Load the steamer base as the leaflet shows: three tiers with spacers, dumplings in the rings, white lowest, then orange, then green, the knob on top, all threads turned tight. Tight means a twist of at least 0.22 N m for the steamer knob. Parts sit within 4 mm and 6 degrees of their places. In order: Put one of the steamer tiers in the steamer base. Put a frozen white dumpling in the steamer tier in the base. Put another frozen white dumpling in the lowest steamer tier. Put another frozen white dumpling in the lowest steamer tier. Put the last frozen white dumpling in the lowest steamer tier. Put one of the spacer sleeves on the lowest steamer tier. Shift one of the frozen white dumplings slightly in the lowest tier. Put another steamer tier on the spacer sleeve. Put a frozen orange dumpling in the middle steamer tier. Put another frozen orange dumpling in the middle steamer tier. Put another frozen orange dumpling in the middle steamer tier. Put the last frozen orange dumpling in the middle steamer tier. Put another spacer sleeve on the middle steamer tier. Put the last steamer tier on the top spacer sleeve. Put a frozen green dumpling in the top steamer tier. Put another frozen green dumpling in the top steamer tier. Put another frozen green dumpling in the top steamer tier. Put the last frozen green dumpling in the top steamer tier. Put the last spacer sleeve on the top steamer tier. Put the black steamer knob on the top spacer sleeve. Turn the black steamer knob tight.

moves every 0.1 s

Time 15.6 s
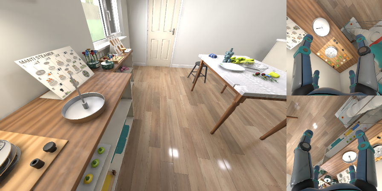C538 R528478312500600499400500509126t500427623i572500623m500572623r428500623e591453289 L430451317501600500600499490126t500573623i573500623m500427623r427500623e381431275 E506538

hold
hold
hold
R500500498 L500500498 B500500500
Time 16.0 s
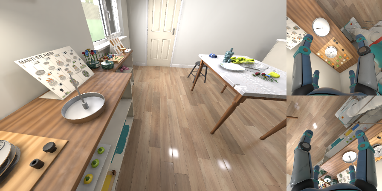C538 R528478312500600499400500509126t500427623i572500623m500572623r428500623e591454289 L430451317501600500600499490126t500573623i573500623m500427623r427500623e381431275 E506538

R500505499e497514502 L500505499e500508501
R500511500e496524503 L500511499e500515501
R500514500e497522502 L500513499e500516501
R500509499e499513501 L500508499e500511500
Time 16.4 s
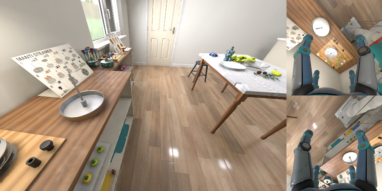C538 R528479312500600499400500509126t500427623i572500623m500572623r428500623e590456289 L430451317501600500600499490126t500573623i573500623m500427623r427500623e381431276 E506538

R500502498
L500499498
hold
hold
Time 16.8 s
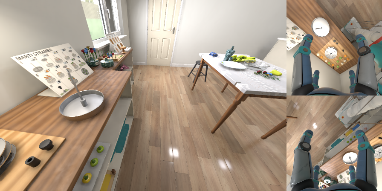C538 R528478312500600499400500509126t500427623i572500623m500572623r428500623e590456290 L430451317501600500600499490126t500573623i573500623m500427623r427500623e381432276 E506538

hold
E506499
E527497
E558494
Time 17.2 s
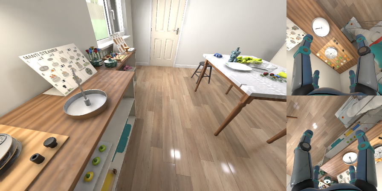C538 R533479310500600499401500515126t500427623i572500623m500572623r428500623e593457284 L435451321501600500599499484126t500573623i573500623m500427623r427500623e384432283 E509538

E592490
E619487
E633485
E632485
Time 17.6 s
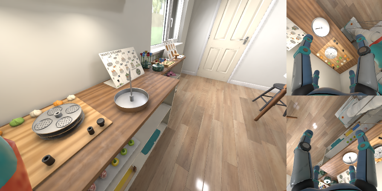C535 R567480285500600499420500560126t500427623i572500623m500572623r428500623e608458234 L487452341501600499579499439126t500573623i573500623m500427623r427500623e423433332 E538534

E617487
E589490
E553494
hold
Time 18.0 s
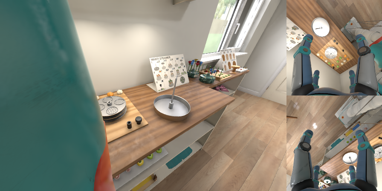C533 R583480257500600500448500585126t500427623i572500623m500572623r428500623e602459195 L528453339500600499552499415126t500573623i573500623m500427623r427500623e465434353 E559532

hold
hold
hold
hold
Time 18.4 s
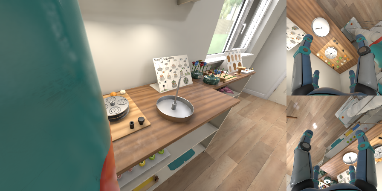C532 R583480256500600500449500586126t500427623i572500623m500572623r428500623e601459193 L530453338500600499551499414126t500573623i573500623m500427623r427500623e467434354 E560532

hold
L500505500500495500500t500495500i495500500m500505500r505500500e496499500
L500513501500489500500t500488500i488500500m500512500r512500500e492498500
L500518502500485500500t500488500i488500500m500512500r512500500e492500501
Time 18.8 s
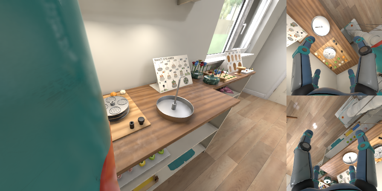C532 R583481256499600500449500586126t500427623i572500623m500572623r428500623e601459193 L530457339500600499559499420116t500565624i565500624m500435624r435500624e466433354 E560532

L501520503500482500500t500490500i489500500m500511500r511500500
L502521503500481500500t500494500i489500500m500511500r511500500
L501522503500482500500t500495500i489500500m500511500r511500500
L501522503500482500500t500495500i489500500m500511500r511500500
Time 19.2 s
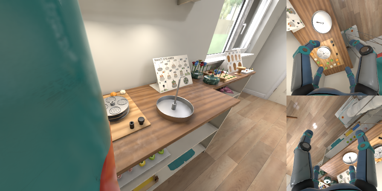C532 R583481256499600500449500586126t500427623i572500623m500572623r428500623e601459193 L531467340500600499579499439094t500556624i552500623m500448623r448500623e464436355 E560532

L501521503501482500500t500494500i489500500m500511500r511500500
L501521503501482500500t500493500i489500500m500511500r511500500
L501521503500482499500t500492500i488500500m500512500r512500500
L501521503500482499500t500491500i488500500m500512500r512500500
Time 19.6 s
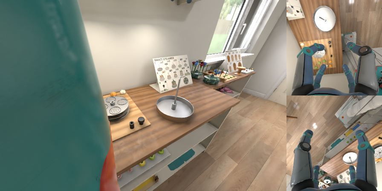C532 R583481256499600500449500586126t500427623i572500623m500572623r428500623e601459193 L532477342500600500593500463073t500547624i539500624m500461624r461500624e462439357 E560532

L501521502500482500500t500491500i488500500m500512500r512500500
L501521502500482500500t500490500i494500500m500506500r506500500
L502521502500482500500t500488500i494500500m500506500r506500500
L501522503500482500500i498500499m500502499r502500499
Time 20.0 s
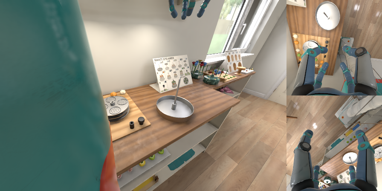C532 R583481256500600500449500586126t500427623i572500623m500572623r428500623e601459193 L533487343500600500599500490051t500535624i530500624m500470624r470500624e462441358 E560532

L501521503500482500500t500494498i488500497m500512497r512500497
L501521503500482500500t500496500i499500500m500501500r501500500
L502521502501482500500t500493498i491500498m500509498r509500498
L501522502501482500500t500486495i484500493m500516493r516500493
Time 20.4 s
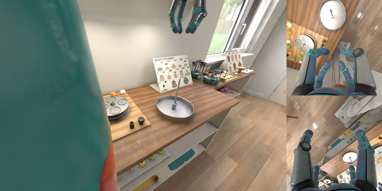C532 R583481256500600500449500586126t500427623i572500623m500572623r428500623e601459193 L534497344500600500598500517037t500527622i523500622m500477622r477500622e463444359 E560532

L501521503500482499500t500500501i503500501m500497501r497500501
L501521503500482499500t500504502
L501521503500482500500i512500504m500488504r488500504
L501521503500482500500
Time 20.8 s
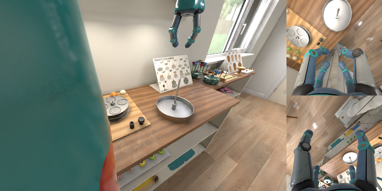C532 R583481256500600500449500586126t500427623i572500623m500572623r428500623e601459193 L535507346500600500590500543041t500528623i527500623m500473623r473500623e463448360 E560532

L502521503500481500500
L501522503500481500500
L501521503501482500500
L501521503501482500500
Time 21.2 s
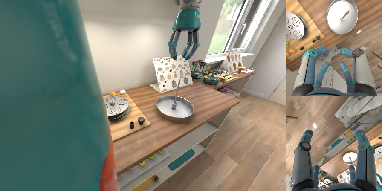C532 R583481256500600500449500586126t500427623i572500623m500572623r428500623e601459193 L536517348499600500575500567043t500529623i528500623m500472623r472500623e465451361 E560532

L502521502500482500500
L501520502500483499500e506505500
L501518502500485499500
L501513502500488500500
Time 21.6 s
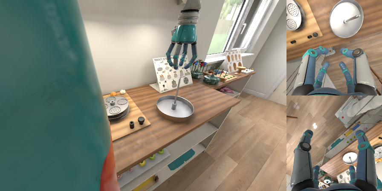C532 R583480256500600500449500586126t500427623i572500623m500572623r428500623e601459193 L537525349500600500556500583043t500529623i528500623m500472623r472500623e467453361 E560532

L500509501500491500500
L500504500501495500500
L499501500
hold
hold
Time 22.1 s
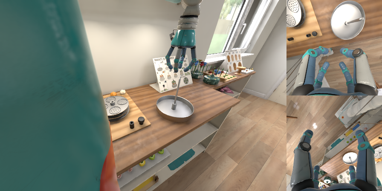C532 R583480256500600500449500586126t500427623i572500623m500572623r428500623e601459193 L537528349499600500551500586043t500529623i528500623m500472623r472500623e468455361 E560532

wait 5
L499498499
hold
L499498499
L499498499
hold
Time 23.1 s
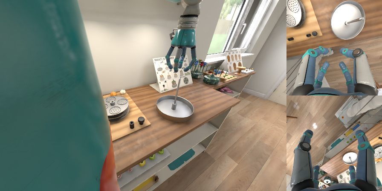C532 R583480256500600500449500586126t500427623i572500623m500572623r428500623e601459193 L537527349499600500551500586043t500529623i528500623m500472623r472500623e468455361 E560532

L500500501500499499500
L507507509500496499500
L515514518500494500500
L523518527500492500500
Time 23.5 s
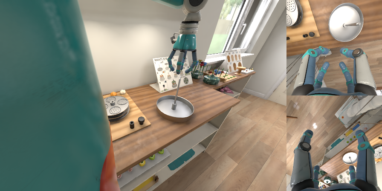C532 R583480256500600500449500586126t500427623i572500623m500572623r428500623e601459193 L541532355500600500545500589043t500529623i528500623m500472623r472500623e471457361 E560532

L527518532500490500500
L528513533500490500500
L526508531500491499500
L521504524500492499500
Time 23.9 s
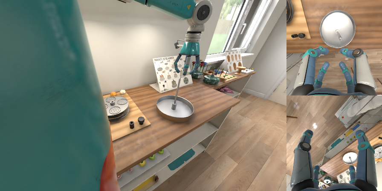C532 R583480256500600500449500586126t500427623i572500623m500572623r428500623e601459193 L553537369500600499532501595043t500529623i528500623m500472623r472500623e482464359 E560532

L514502517501495499500
L507500509501497500500
L502499503
L500498501
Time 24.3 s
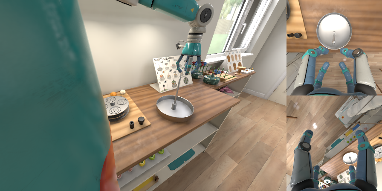C532 R583480256500600500449500586126t500427623i572500623m500572623r428500623e601459193 L556538372500600500528500596043t500529623i528500623m500472623r472500623e487466358 E560532

hold
hold
hold
hold
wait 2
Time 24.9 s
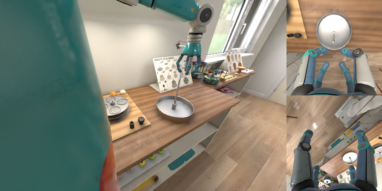C532 R583480256500600500449500586126t500427623i572500623m500572623r428500623e601459193 L556538372500600500528500596043t500529623i528500623m500472623r472500623e487466358 E560532

hold
Le498511502
L500499499e495518503
Re500500500 L499499499e495521502
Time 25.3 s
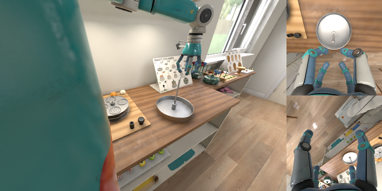C532 R583481256499600500449500586126t500427623i572500623m500572623r428500623e601459193 L556538372500600500528500596043t500529623i528500623m500472623r472500623e486470358 E560532

Le497522501
Le497522500
Le498522499
Le499521498
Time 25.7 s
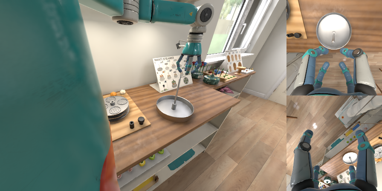C532 R583480256499600500449500586126t500427623i572500623m500572623r428500623e601458193 L556538372500600500528500596043t500529623i528500623m500472623r472500623e485479358 E560532

L500499499e500523496
Le501523495
Le501523494
Le502521494
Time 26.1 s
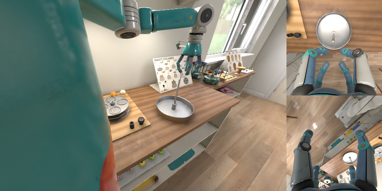C532 R583481256499600500449500586126t500427623i572500623m500572623r428500623e601459193 L556538372500600499528501596043t500529623i528500623m500472623r472500623e486489356 E560532

L499498500e503520493
Le504521491
Le504519491
hold
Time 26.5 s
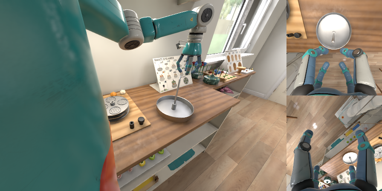C532 R583480256499600500449500586126t500427623i572500623m500572623r428500623e601458193 L556538372500600499528501596043t500529623i528500623m500472623r472500623e488497353 E560532

hold
hold
hold
L488502500500495499500e485500506
L475507500500489499500e471504510
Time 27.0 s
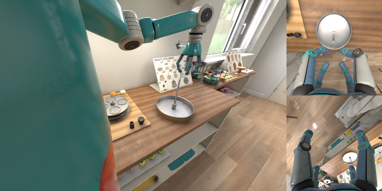C532 R583480256499600500449500586126t500427623i572500623m500572623r428500623e601458193 L555539372500600500525500597043t500529623i528500623m500472623r472500623e485498354 E560532

L464511501500485500500
L460512501500483500500
L460513501500483500500
L460513500500482500500
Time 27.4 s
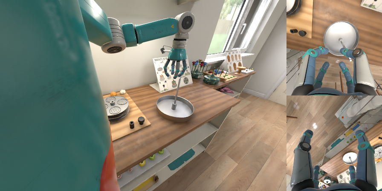C532 R583480256499600500449500586126t500427623i572500623m500572623r428500623e601458193 L539544373500600500501500600043t500529623i528500623m500472623r472500623e468502357 E560532

L459513500500482500500
L458513501500482500500
L459513501500482500500
L459513500500482500500
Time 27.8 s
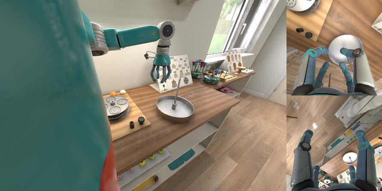C532 R583480256499600500449500586126t500427623i572500623m500572623r428500623e601458193 L521550373501600501474499597043t500529623i528500623m500472623r472500623e451505357 E560532

L459513500499482500500e461504492
L459513500499483500500
L459513500500483500500
L460513499500482500500
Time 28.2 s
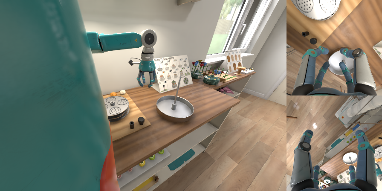C532 R583481256499600500449500586126t500427623i572500623m500572623r428500623e601459193 L503557373501600500449500586043t500529623i528500623m500472623r472500623e434506353 E560532

L460513499500482500500
L459513499500482500500
L459513499500482501500
L460514499500483501500
